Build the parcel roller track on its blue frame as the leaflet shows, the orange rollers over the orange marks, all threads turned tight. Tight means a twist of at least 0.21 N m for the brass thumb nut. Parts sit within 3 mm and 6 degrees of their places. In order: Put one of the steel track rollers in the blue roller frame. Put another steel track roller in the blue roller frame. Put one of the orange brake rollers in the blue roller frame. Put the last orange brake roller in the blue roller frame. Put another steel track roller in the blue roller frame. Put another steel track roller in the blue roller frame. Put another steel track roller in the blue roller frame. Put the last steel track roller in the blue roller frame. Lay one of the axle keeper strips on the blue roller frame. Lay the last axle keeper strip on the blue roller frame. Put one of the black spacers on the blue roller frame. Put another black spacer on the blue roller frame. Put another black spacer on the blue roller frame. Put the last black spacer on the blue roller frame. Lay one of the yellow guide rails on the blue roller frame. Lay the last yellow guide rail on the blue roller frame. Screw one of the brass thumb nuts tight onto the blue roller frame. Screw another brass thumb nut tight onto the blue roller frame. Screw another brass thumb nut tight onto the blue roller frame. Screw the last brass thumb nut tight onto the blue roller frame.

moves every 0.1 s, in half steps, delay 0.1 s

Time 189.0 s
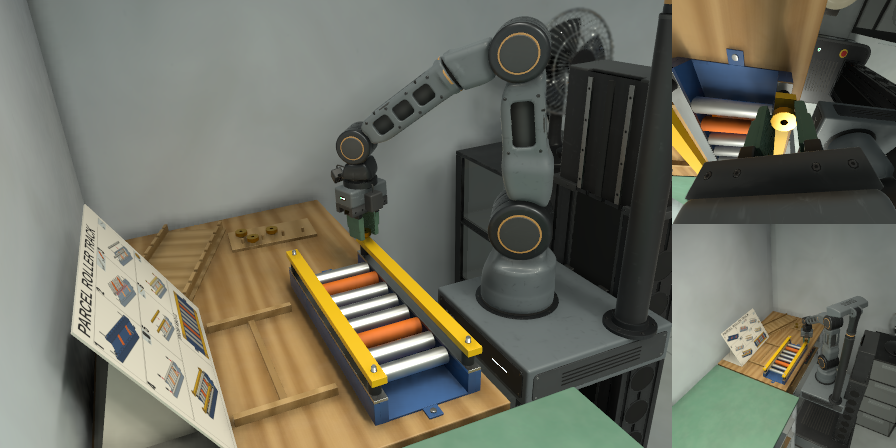C525 R502629519500600500578500563027e571537495

R500498500500506500500
R500500500500542500500
R500500500500582500500
R501500501500602500500
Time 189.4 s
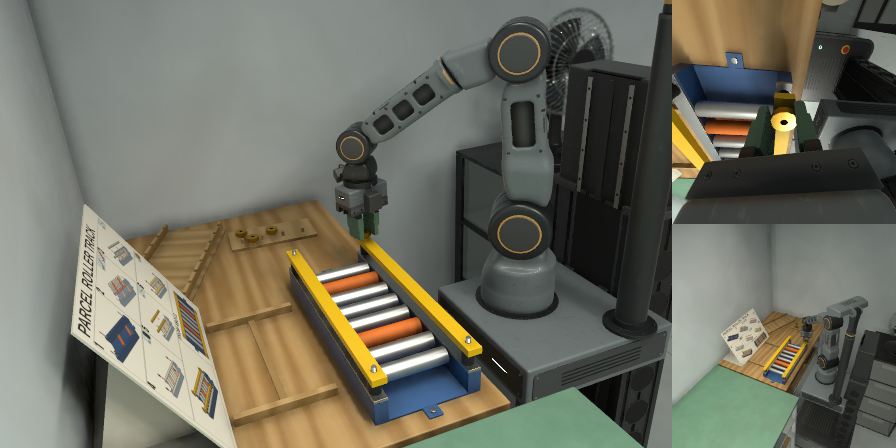C525 R502629519500600500585500552027e571537495

R501500501500604500500
R500500500501604499500
R500500500501604499500
R500500500501604499500
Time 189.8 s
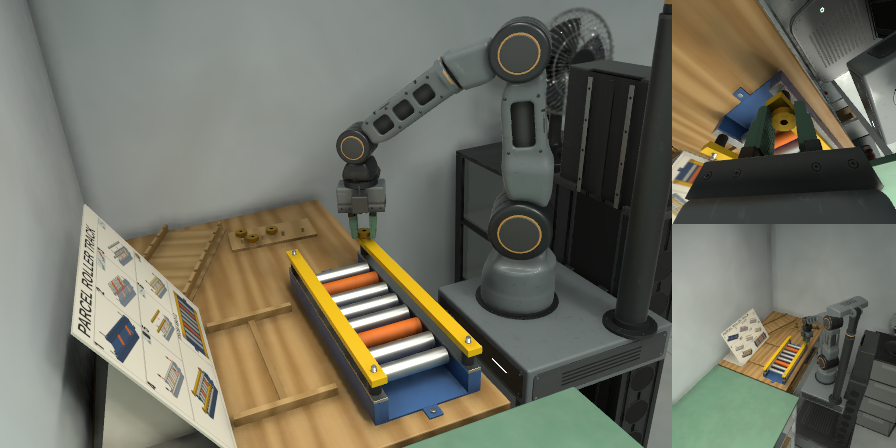C525 R502629519500600500597500478027e571537495

R500500500501604499500
R500500500501604499500
R500500500501604499500
R500500500501604499500
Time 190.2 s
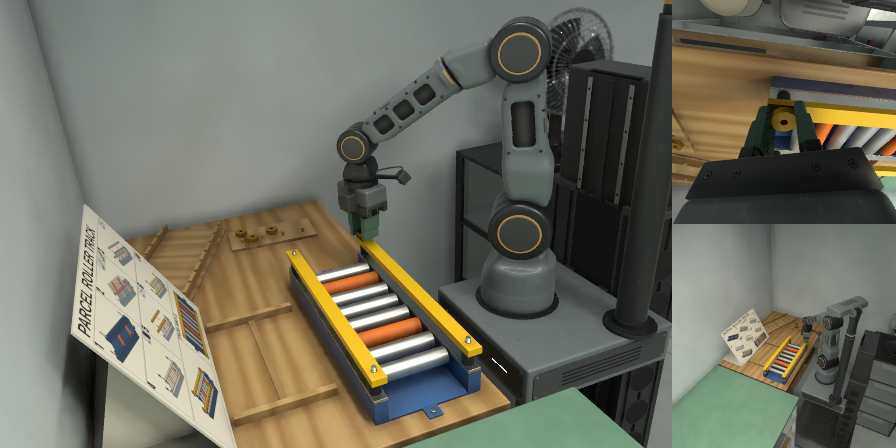C525 R502629519499600499553500415027e571537495

R500500500501604499500
R500500500501604499500
R500500500501604499500
R500500500501604499500
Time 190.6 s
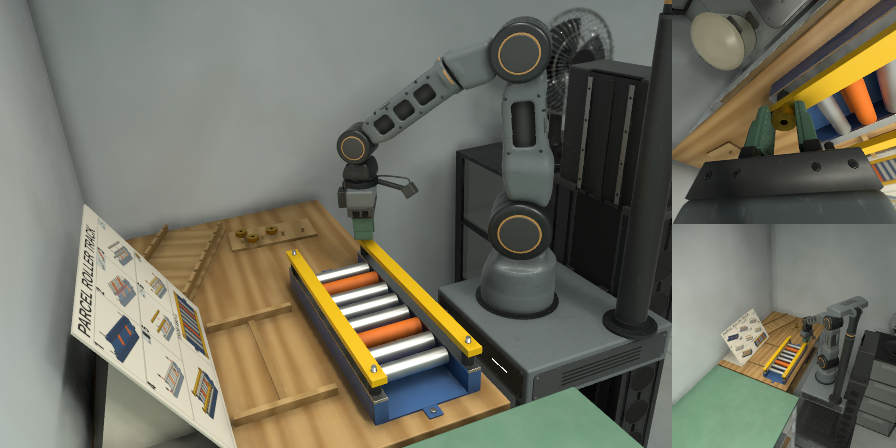C525 R502629519499600500478499403027e571537495

R500500500501606499500
R500500500501604499500
R500500500501604499500
R500500500501604499500
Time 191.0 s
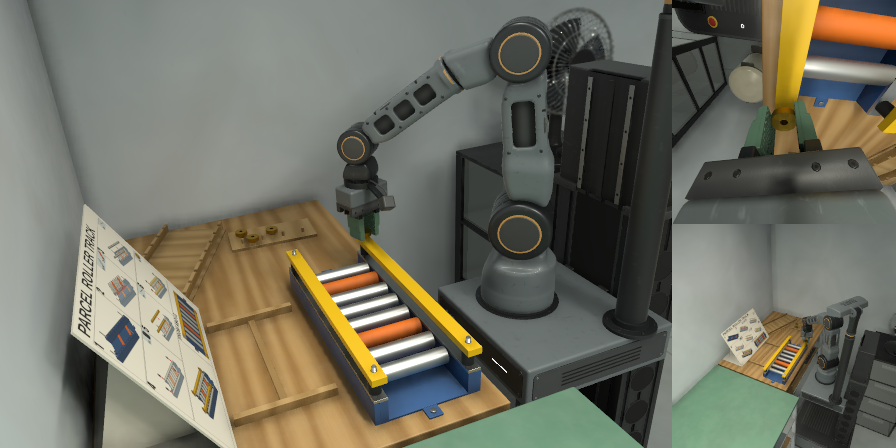C525 R502629519499600499415499447027e571537495

R500500500501604499500
R500500500500604497500
R500500500500604497500
R500500500500604497500
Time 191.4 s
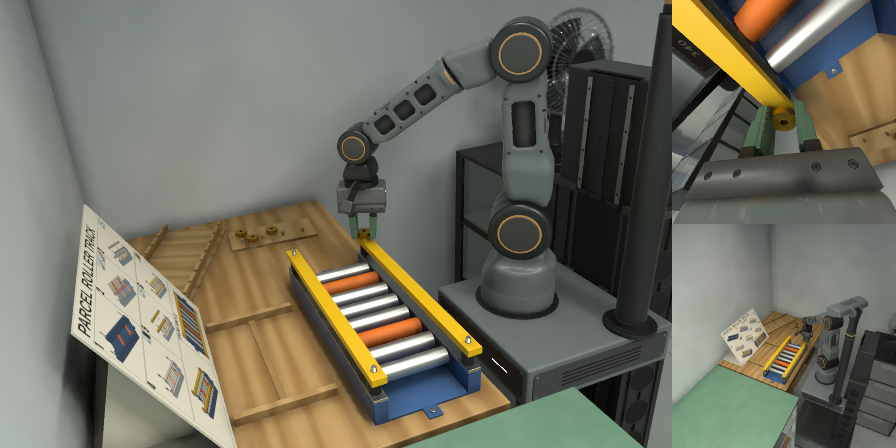C525 R502629519499600500403499523027e571537495

R500500500500606497500
R500500500500606497500
R500500500501604499500
R500500500501604499500
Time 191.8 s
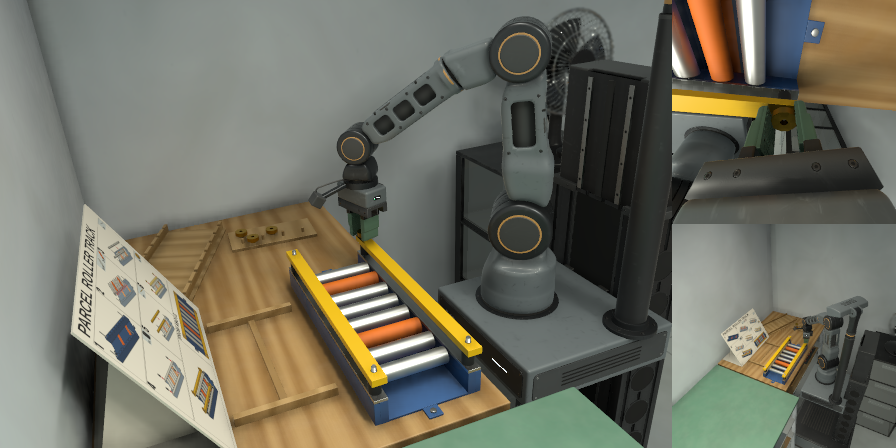C525 R502629519499600500447500585027e571537495

R501500501501596499500
R500500500500560500500
R500500500500522500500
hold
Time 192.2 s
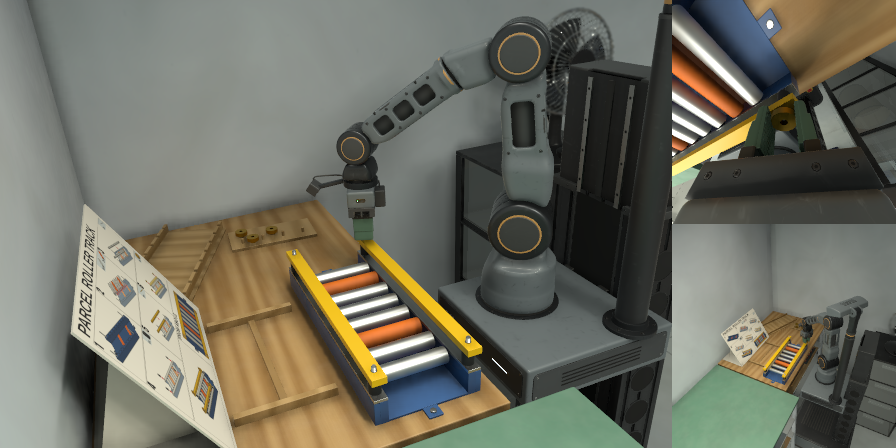C525 R501629519499600500509500600027e571537495

hold
R500498500500500500510
R500498500500500500508
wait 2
R500500500500492500500
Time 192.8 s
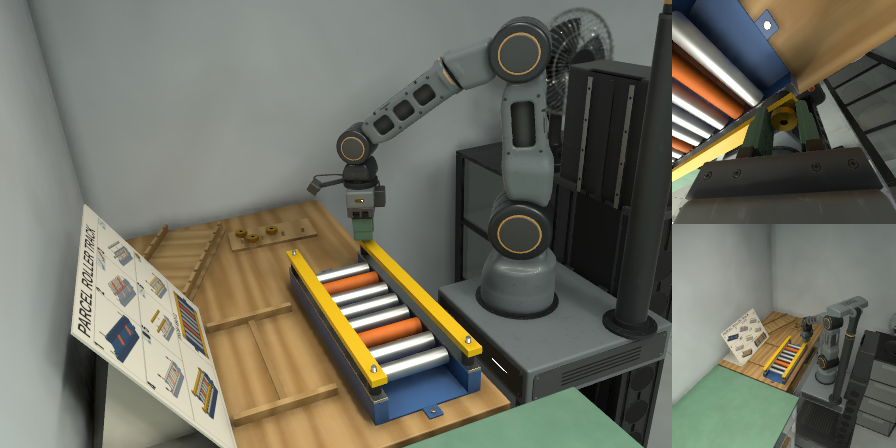C525 R502629519499600500511500599035e571537495

R500500500500456500500
R500500500500418500500
R500500500500400500500
R500500500499396499500
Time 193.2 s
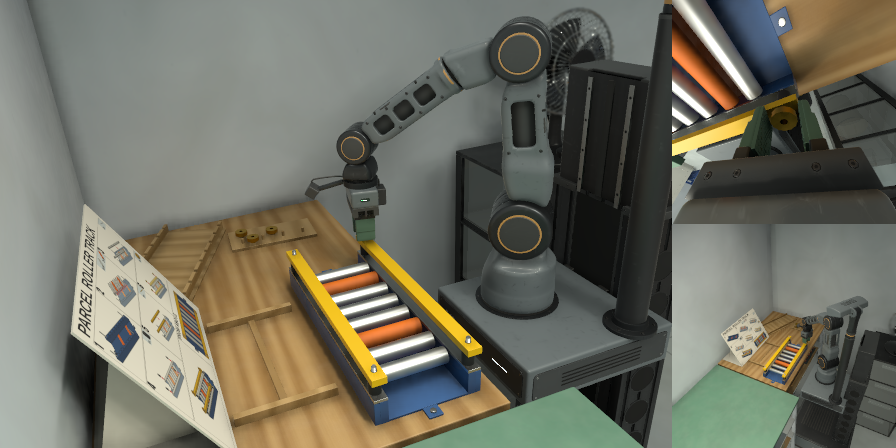C525 R502629519499600500479500598035e571537495

R500500500499396499500
R499500501500396500500
R500500500499396501500
R500500500499396501500
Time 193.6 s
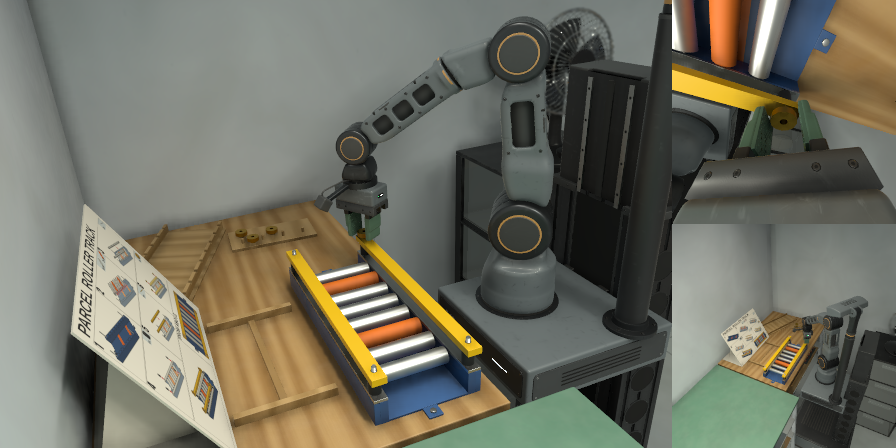C525 R501629519500600500416500554035e571537495

R501500501500396500500
R501500501500396500500
R500500500499396499500
R500500500499396499500
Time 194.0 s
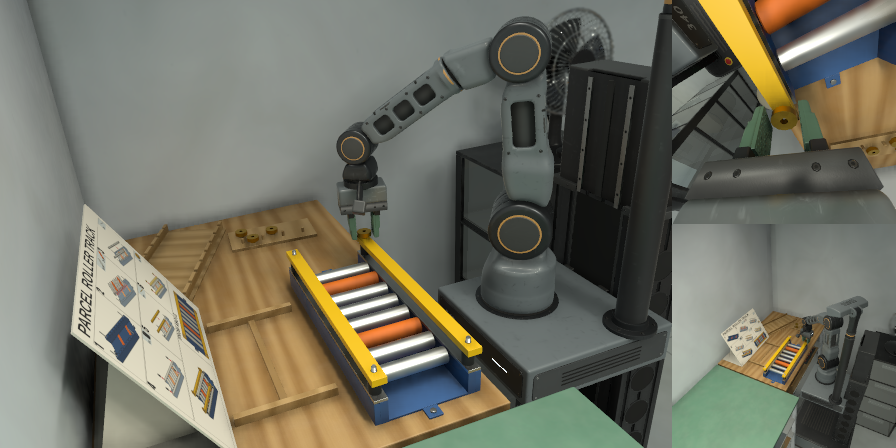C525 R502629519500600500402500479035e571537495

R500500500500396500500
R500500500499396501500
R500500500499394501500
R500500500500396500500
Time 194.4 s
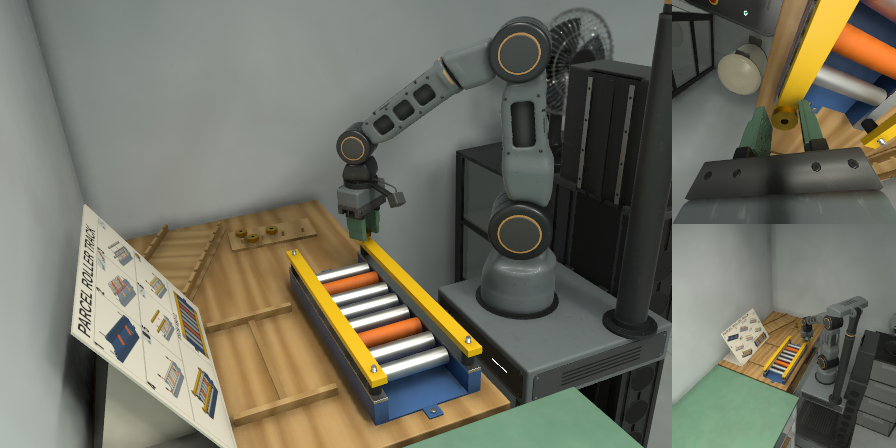C525 R502629519500600500445500416035e571537495

R500500500500396500500
R499500499499396499500
R500500500500396500500
R500500500500396500500
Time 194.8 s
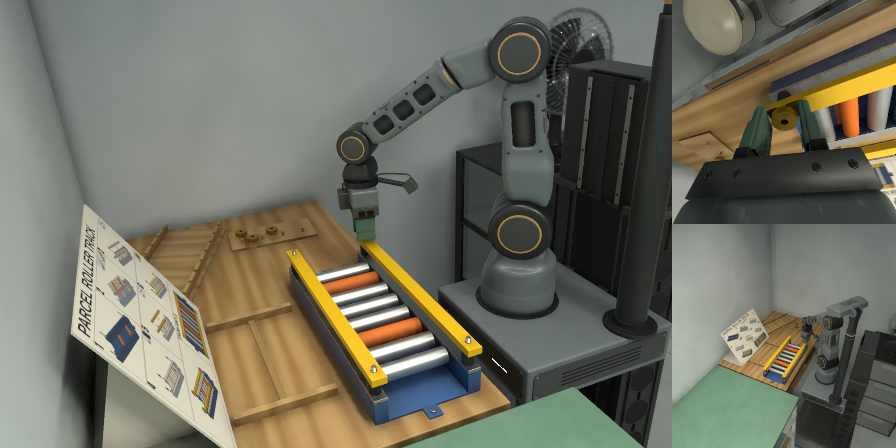C525 R502629519500600500521500402035e571537495

R500500500500396500500
R499500501497396500500
R500500500497396500500
R500500500500404500500
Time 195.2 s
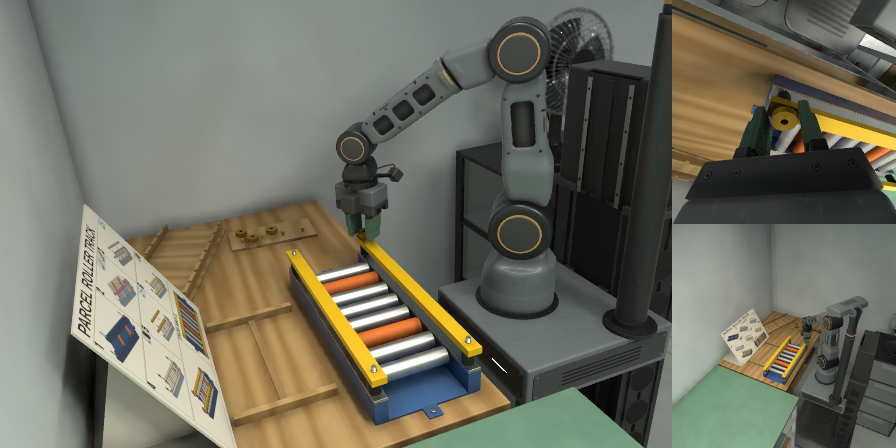C525 R502629519500600500584500446035e571537495

R500500500501440501500
R500500500500478500500
hold
hold
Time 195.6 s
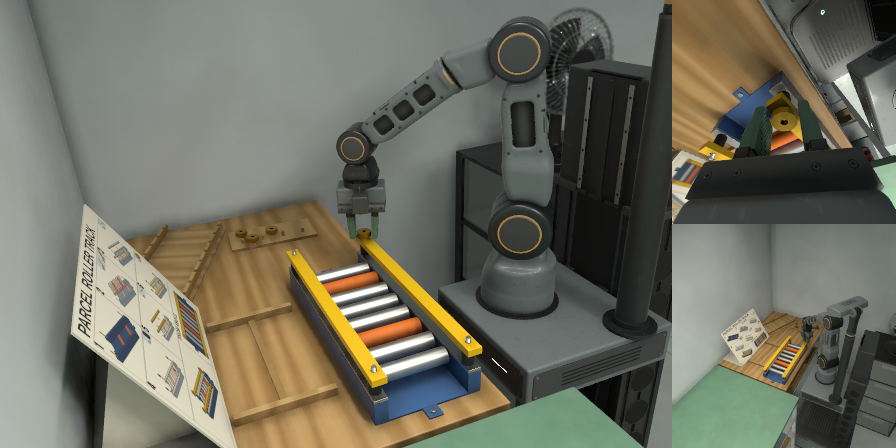C525 R502629519500600500599500490035e571537495

R500500500500500500465
hold
hold
hold
hold
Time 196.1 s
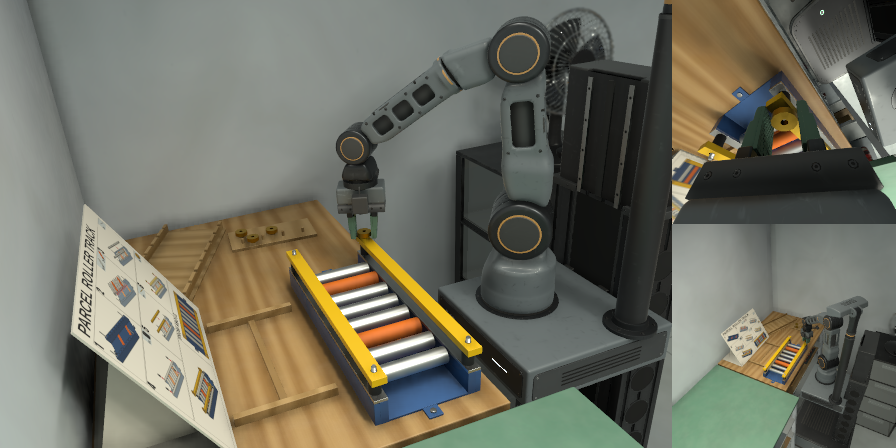C525 R502629519500600500599500490028e571537495

hold
R500500500500508500500
R500500500500544500500
R500500500501582501500
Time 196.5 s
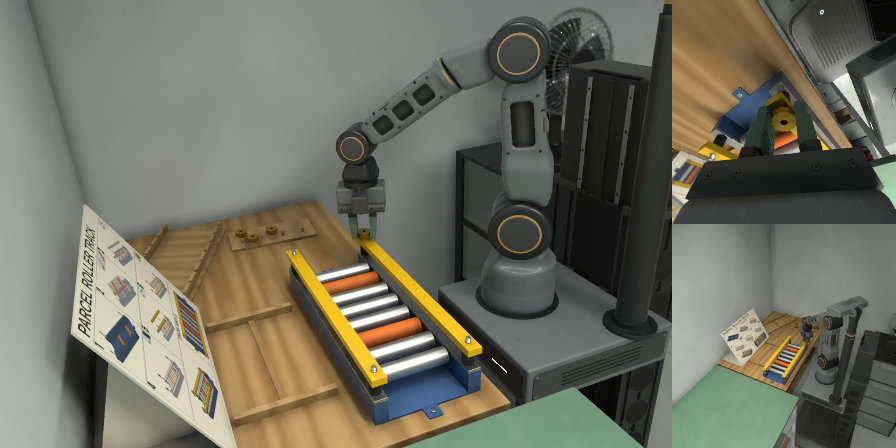C525 R502629519500600500599500487027e571537495

R500500500501600501500
R500500500500604500500
R500500500501606499500
R500500500501604499500
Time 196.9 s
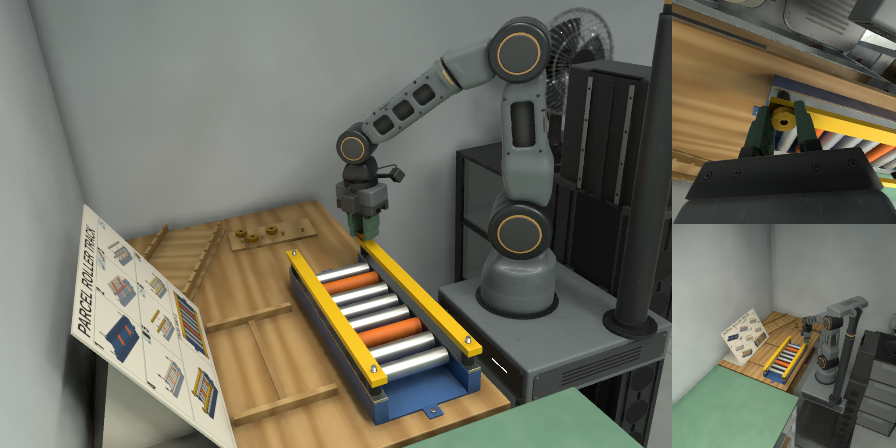C525 R502629519500600500569500427027e571537495

R500500500501604499500
R500500500503604500500
R500500500503604500500
R500500500501604499500
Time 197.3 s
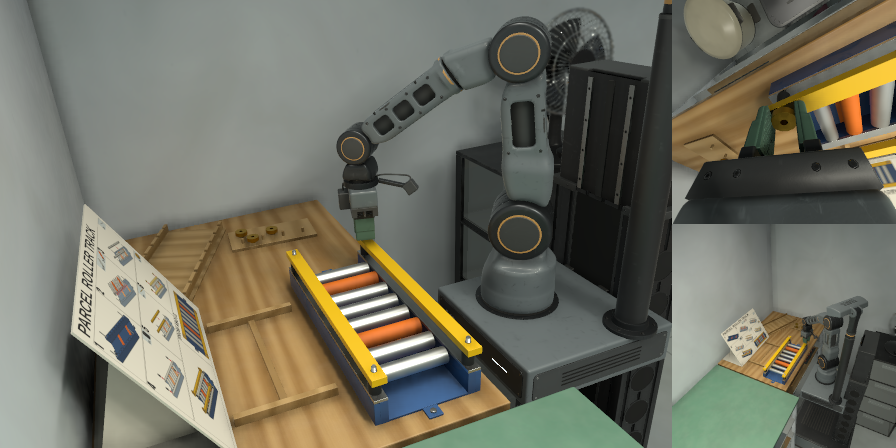C525 R502629519500600500497500400027e571537495

R499500501501604499500
R499500501501604499500
R499500501503604500500
R499500501501604499500
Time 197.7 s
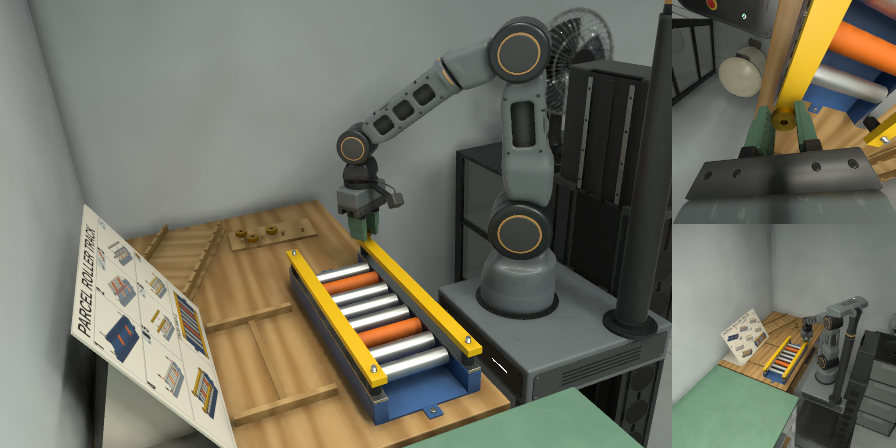C525 R502629519500600499427499431027e571537495

R499500501501604499500
R500500503501604499500
R500500503501604499500
R501500501501604499500
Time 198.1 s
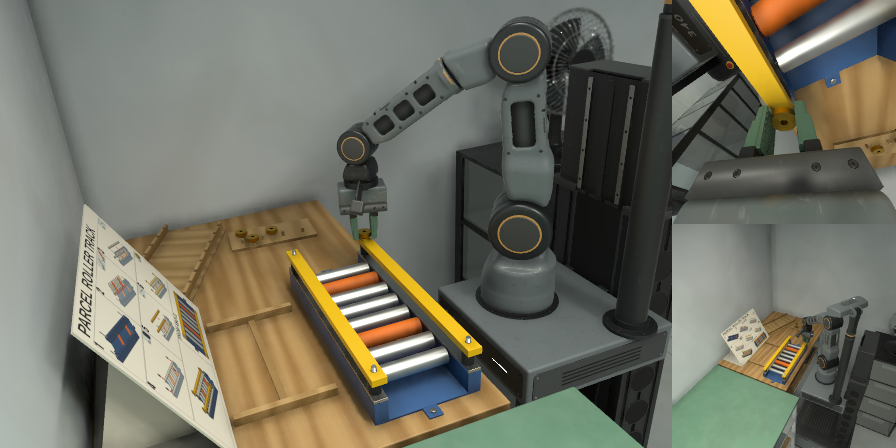C525 R502629519499600499400499503027e571537495

R501500501503604497500
R501500501503604497500
R501500501501604499500
R501500501501604499500
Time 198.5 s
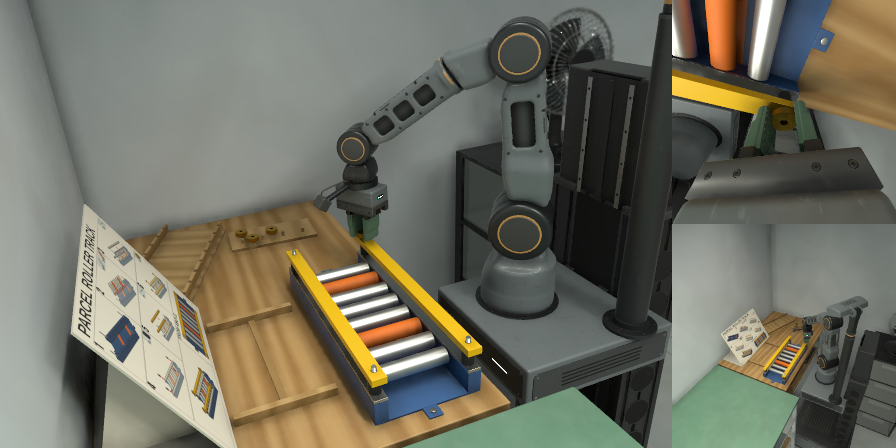C525 R501629519499600500432500573027e571537495

R501500501501604499500
R501500501501598499500
R501500501500562500500
hold
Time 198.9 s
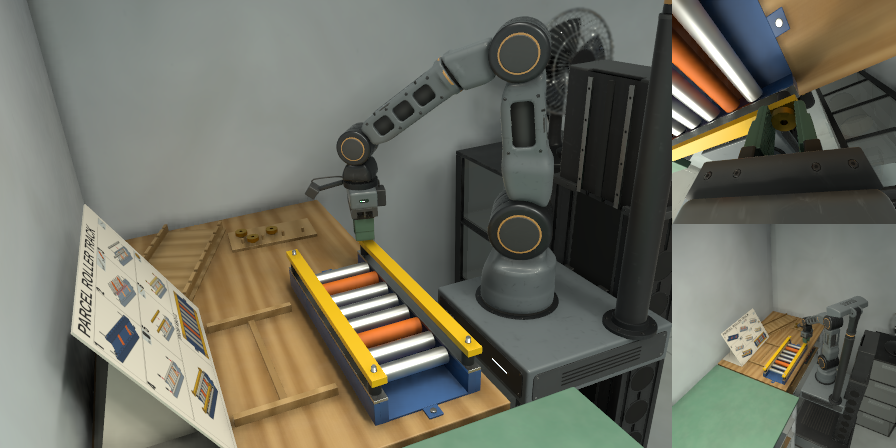C525 R501629519499600500501500600027e571537495

hold
hold
R501500501500500500510
R501500501500500500508
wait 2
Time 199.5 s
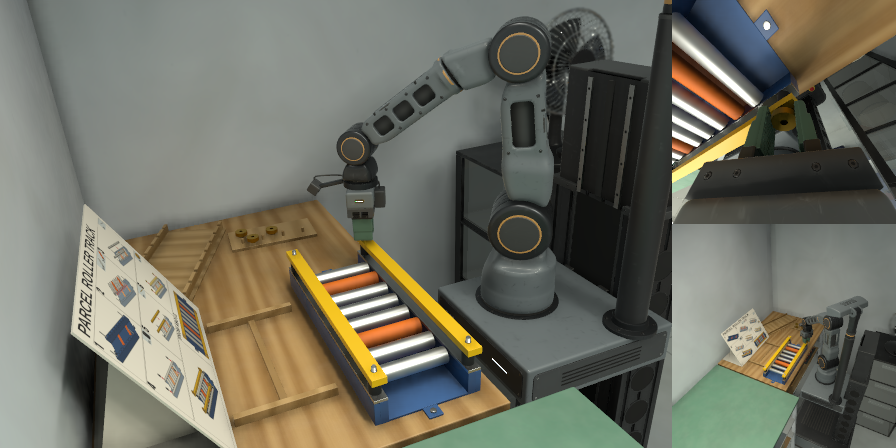C525 R501629519499600500512500599027e571537495

hold
hold
R499500499500476500500
R500500500499434499500
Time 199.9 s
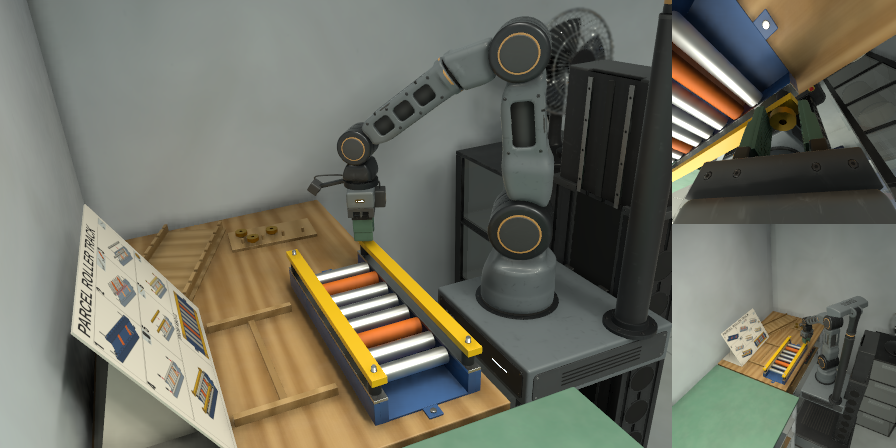C525 R502629519499600500509500600035e571537495

R500500500499404499500
R500500500500396500500
R500500500500396500500
R500500500500396500500
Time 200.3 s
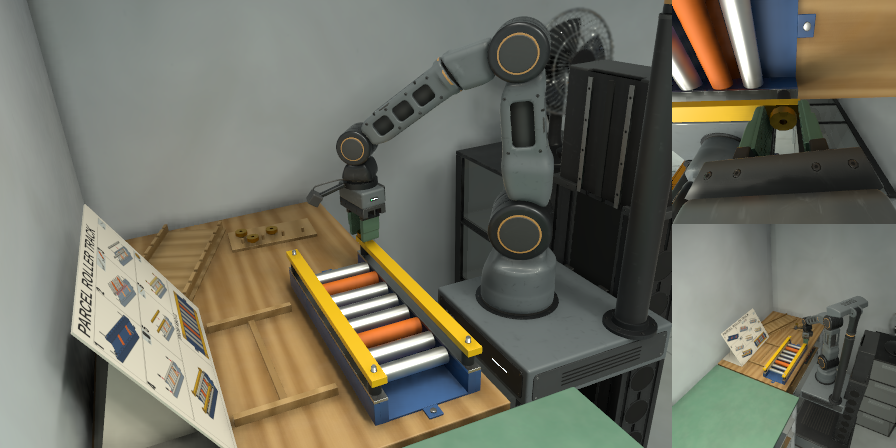C525 R502629519500600500443500582035e571537495

R500500500499396501500
R500500500499396501500
R500500500500396500500
R500500500499396499500
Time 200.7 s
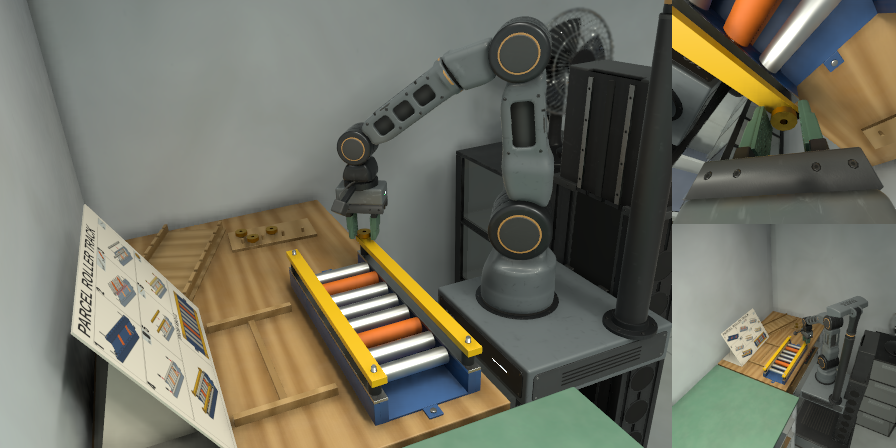C525 R502629519499600500402499518035e571537495

R500498500499396499500
R499500501500396500500
R500500500499396501500
R500500500499396501500
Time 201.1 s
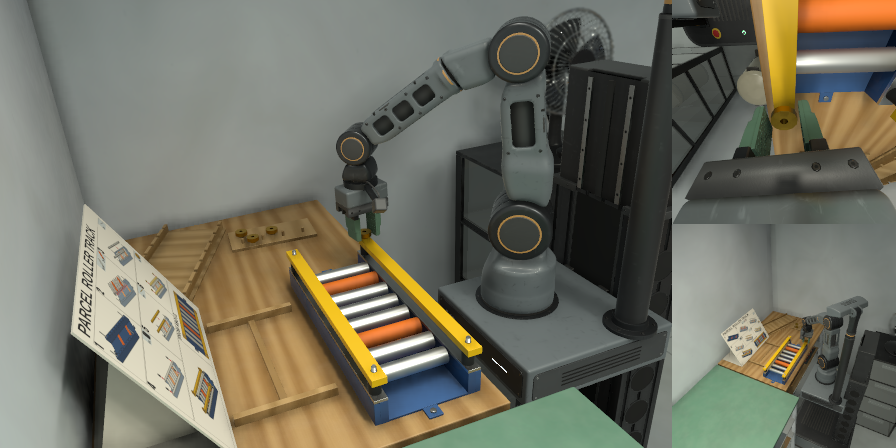C525 R502629519500600500418500443035e571537495

R500500500500396500500
R500500500500396500500
R500500500499396499500
R500500500500396500500
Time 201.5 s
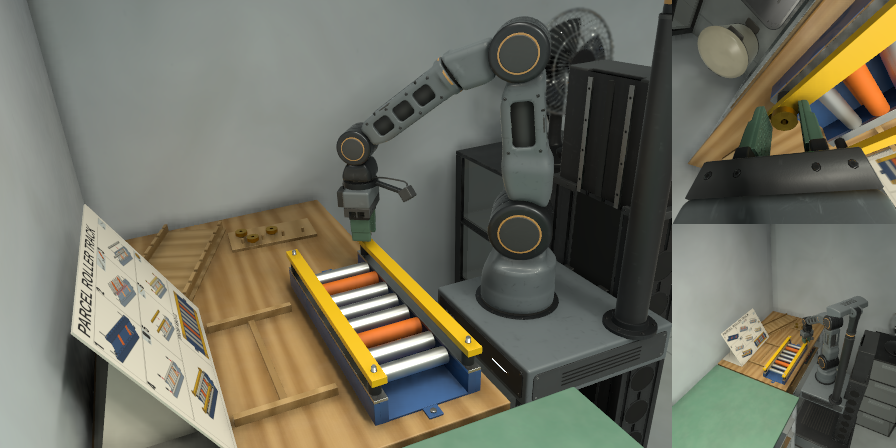C525 R502629519500600500482500402035e571537495

R500500500500396500500
R500500500500396500500
R500500500500396500500
R500500500499396499500
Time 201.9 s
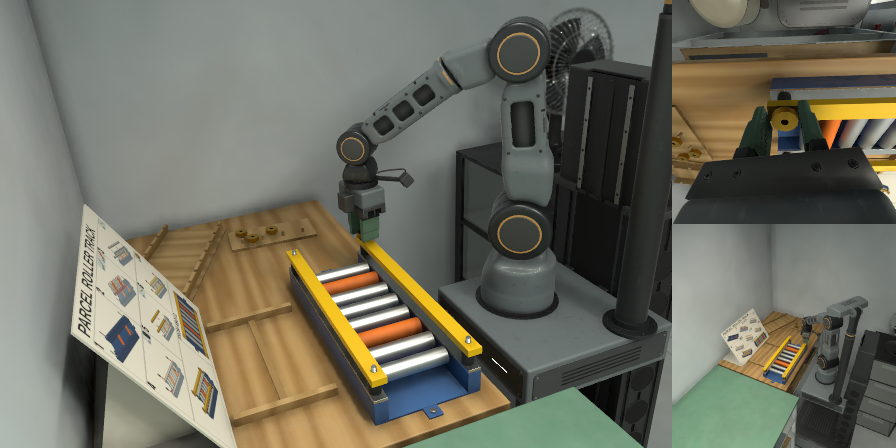C525 R502629519500600500557500418035e571537495

R500500500499396499500
R500500500499396501500
R500500500499420501500
R500500500500462500500
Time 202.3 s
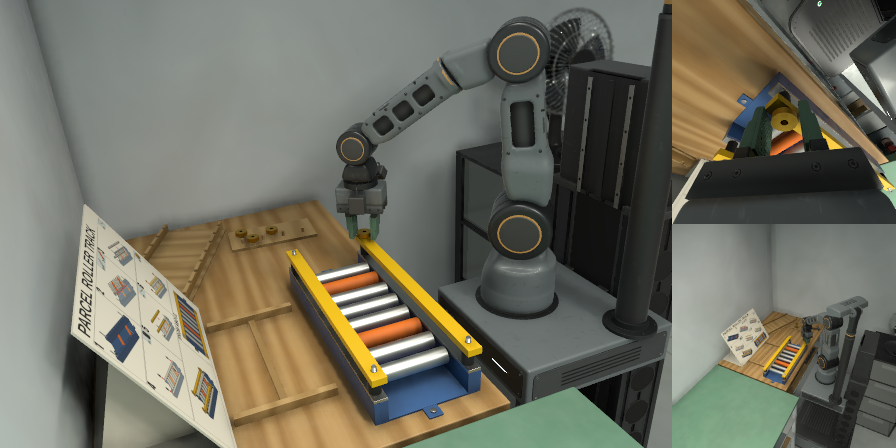C525 R502629519500600500598500480035e571537495

hold
hold
R500498500500500500465
hold
R500500500
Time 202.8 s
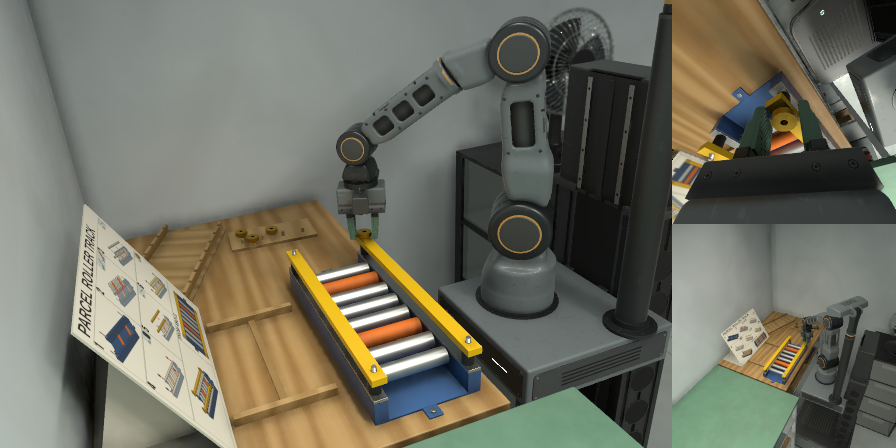C525 R502629519500600500599500490035e571537495

hold
hold
hold
R500500500500508500500
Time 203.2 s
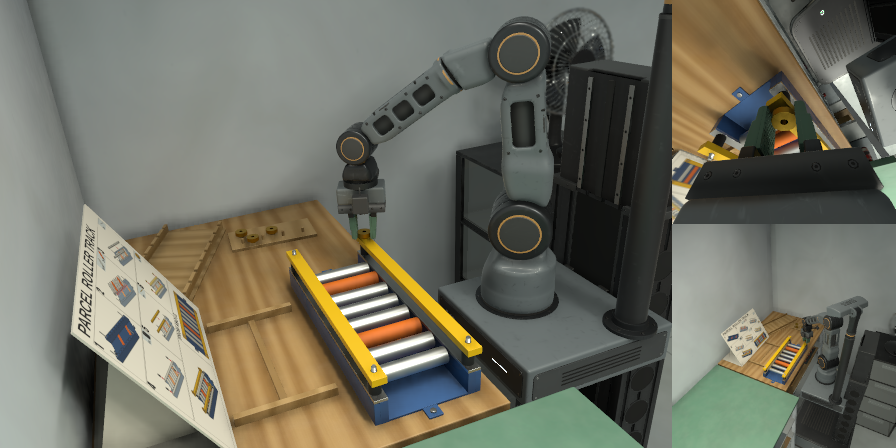C525 R502629519500600500599500490027e571537495

R500500500500546500500
R500500500500586500500
R500500500500606500500
R500500500501610499500
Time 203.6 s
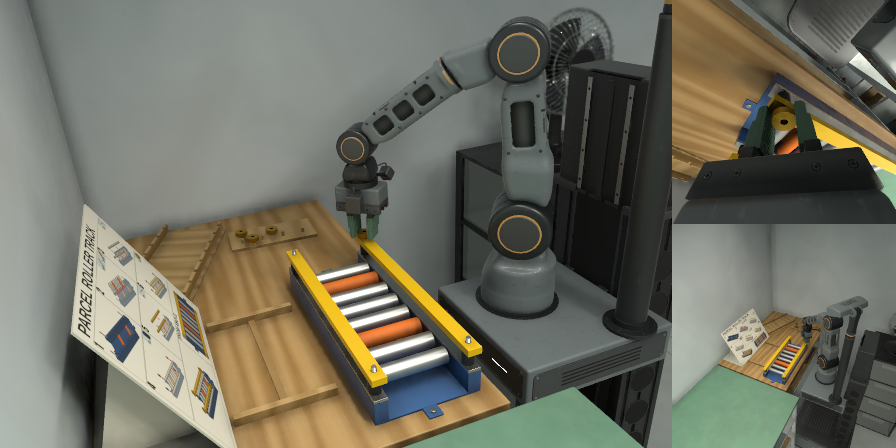C525 R502629519500600500586500449027e571537495

R500500500501610499500
R500500500501608499500
R500500500501608499500
R500500500501610499500
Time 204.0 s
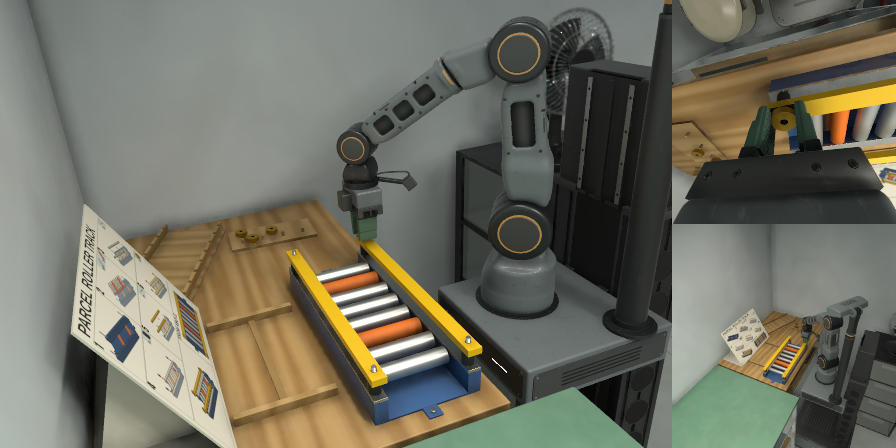C525 R502629519500600500521500402027e571537495

R500500500501610499500
R499500501503608500500
R499500501503608500500
R499500501501610499500
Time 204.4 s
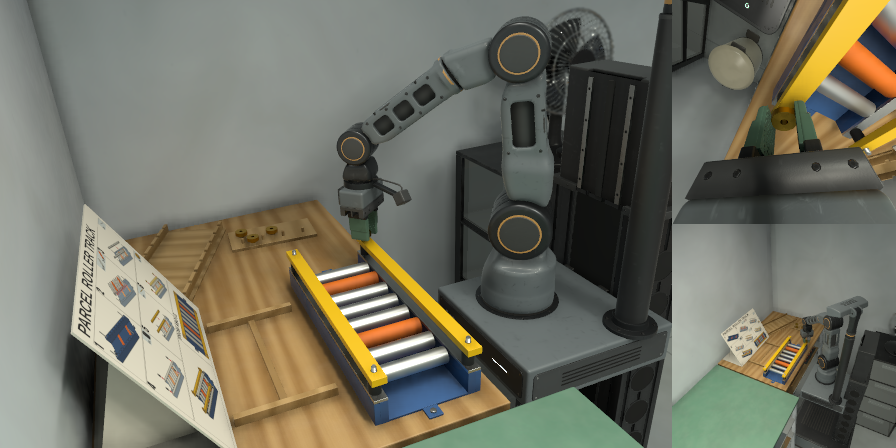C525 R502629519500600499442499418027e571537495

R499500501501610499500
R499500501501608499500
R499500501501608499500
R500500503503610497500
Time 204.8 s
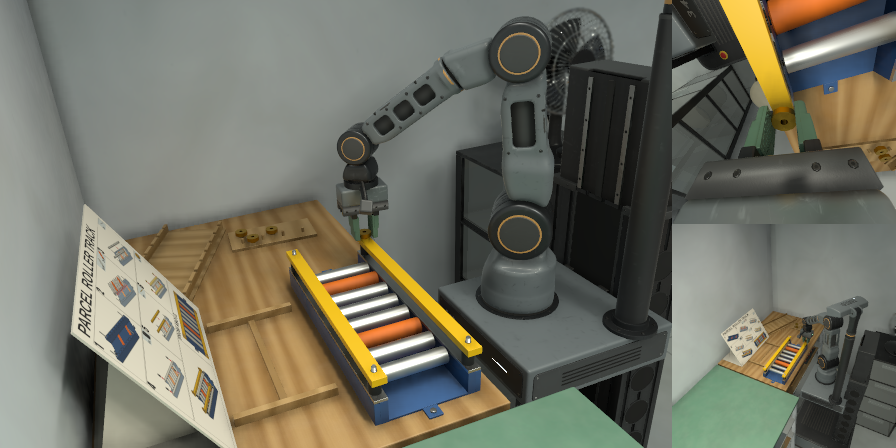C525 R502629519499600499401499487027e571537495

R500500503503610497500
R500500503501608499500
R501500501501608499500
R501500501501602499500
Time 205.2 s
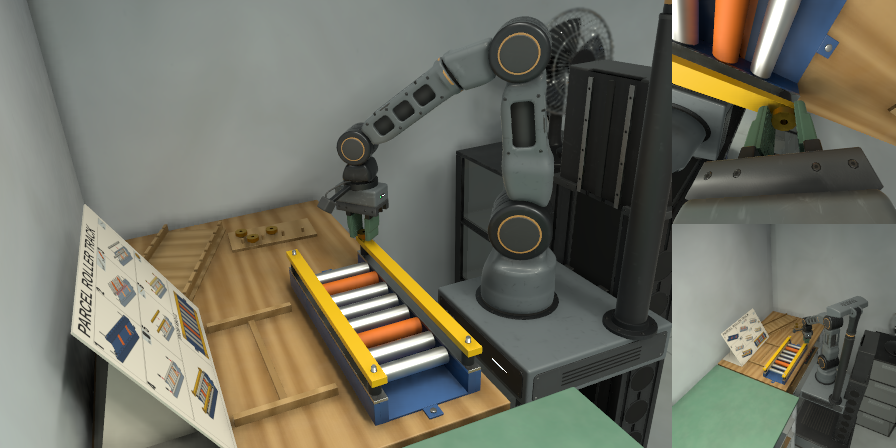C525 R502629519499600500423500564027e571537495

R501500501501564499500
R501500501500524500500
hold
hold
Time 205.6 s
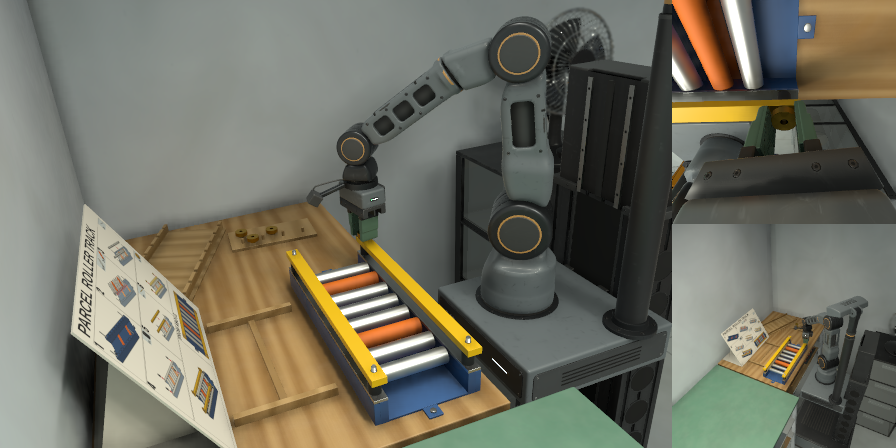C525 R502629519499600500451500587027e571537495

R500500500500504500510
hold
hold
hold
hold
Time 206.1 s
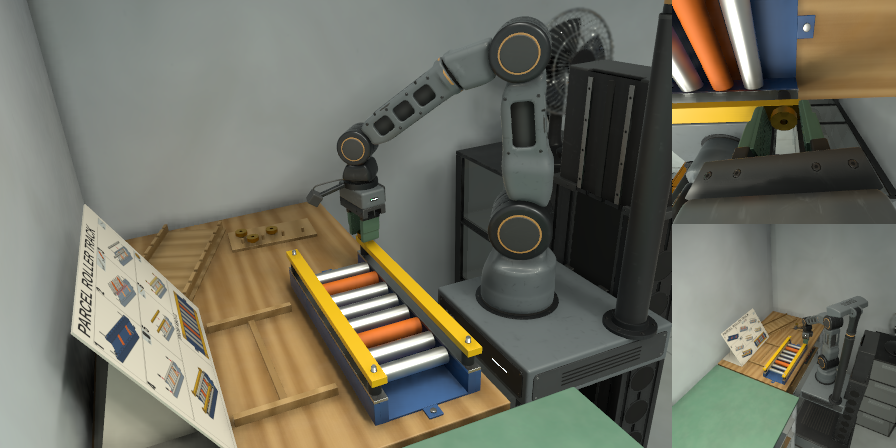C525 R502629519499600500452500588037e571537495

hold
R499488501499498499500
R496466504499494499500
R481454512500476500500
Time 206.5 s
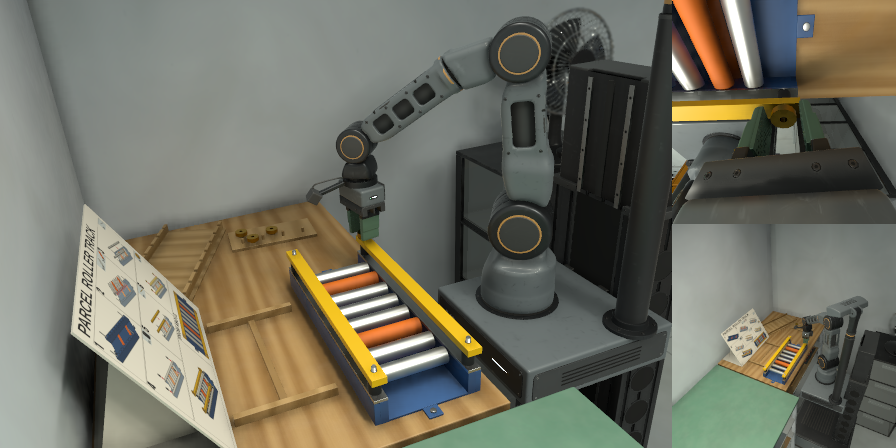C525 R501627519500600499452501588037e571537495

R463458524500448500500
R447470534500428500500
R440480538500418500500
R440488538500416500500
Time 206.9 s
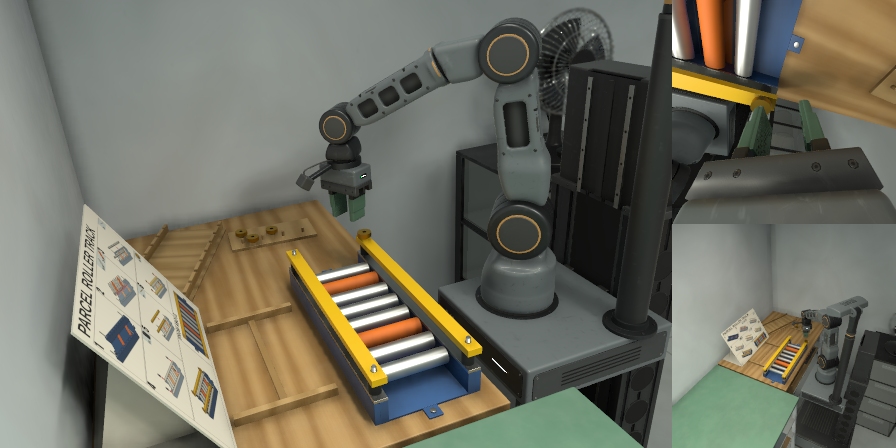C525 R493619525500600500420500561037e567538497

R438494539500414500500
R438496539499414501500
R441496539499414501500
R439496541500414500500
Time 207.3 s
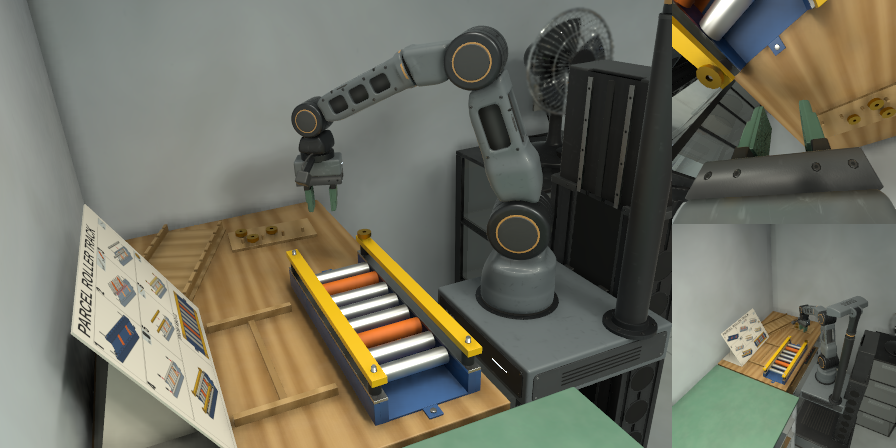C525 R479617533500600499400500500037e554541502

R438498539500414500500
R440502538499416501500
R440504538500416503500
R438504539500414503500
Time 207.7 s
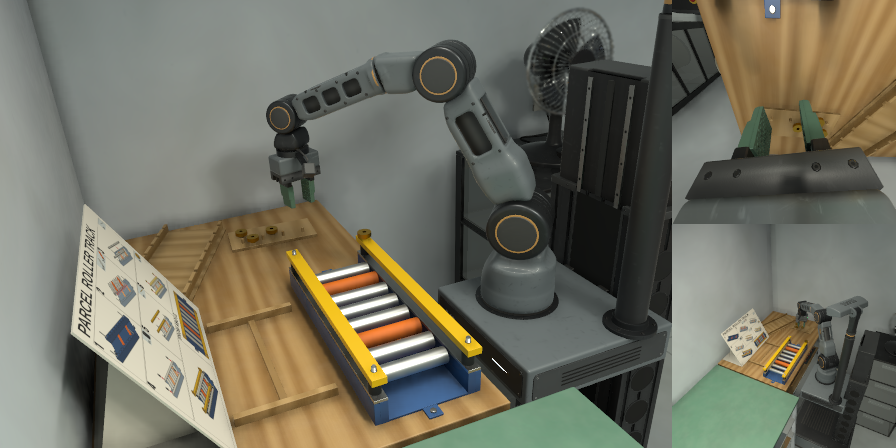C525 R466617542500600499420500440037e542546508

R438508539500414500500
R441512539500414500500
R440516538500414500500
R438524539499414501500
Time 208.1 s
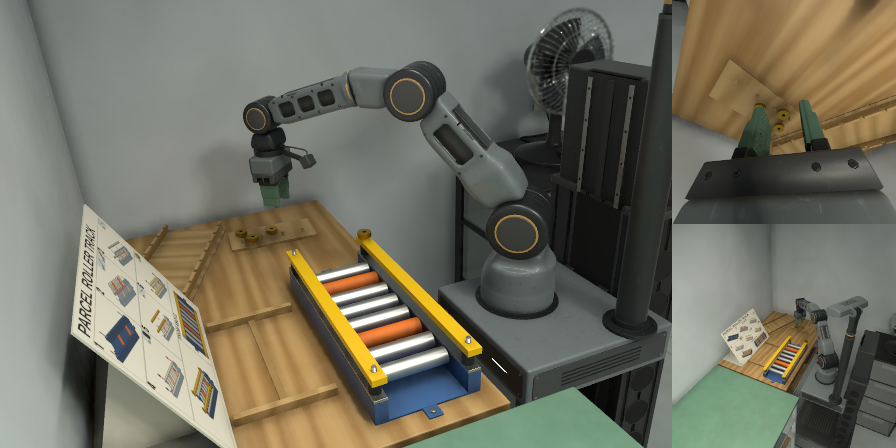C525 R452619550500600500473500404037e529556515

R438534539499414501500
R442548538500418503500
R445570535501422501500
R457580527501438501500
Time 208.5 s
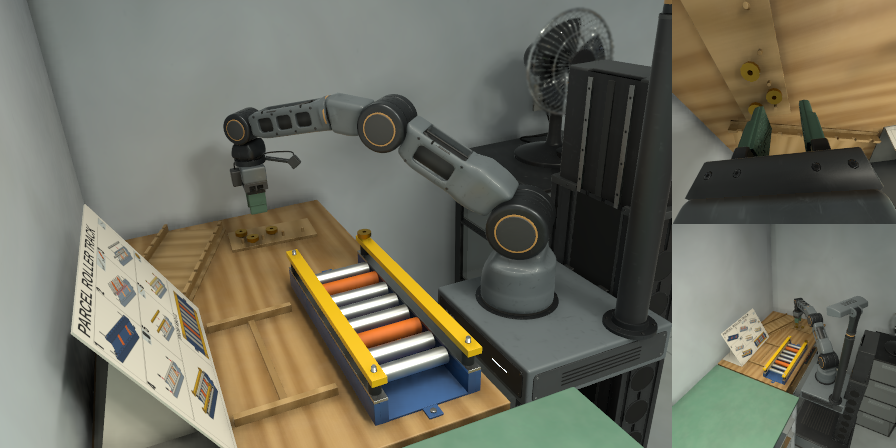C525 R439627559500600499535499406037e517572522

R474578516501464501500
R490554507500486503500
R497524503
R500504500500500500500
